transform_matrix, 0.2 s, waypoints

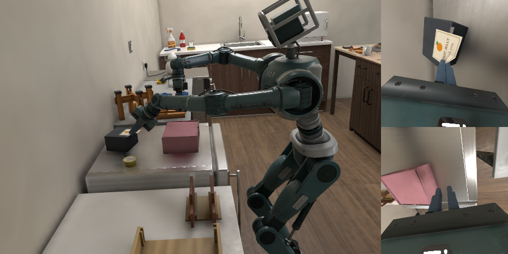R 536 -184 184, 1 28 -96, -1 -96 -28, 15. L 739 49 140, 70 -16 -70, -67 18 -72, 0. Base. Camera 378 1437 671, 6 -93 -35, -100 -4 -7
right matrix: 1.000 -0.013 0.007 0.536 -0.014 -0.960 0.281 -0.184 0.003 -0.281 -0.960 0.184; gripper: 0.015
left matrix: -0.243 -0.672 0.700 0.739 -0.970 0.180 -0.163 0.049 -0.016 -0.719 -0.695 0.140; gripper: 0.000
base: 0.000 0.000 0.000

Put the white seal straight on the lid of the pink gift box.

right matrix: 1.000 -0.012 0.007 0.536 -0.014 -0.959 0.281 -0.184 0.003 -0.281 -0.960 0.184
left matrix: -0.242 -0.657 0.714 0.739 -0.966 0.235 -0.111 0.048 -0.095 -0.716 -0.691 0.144
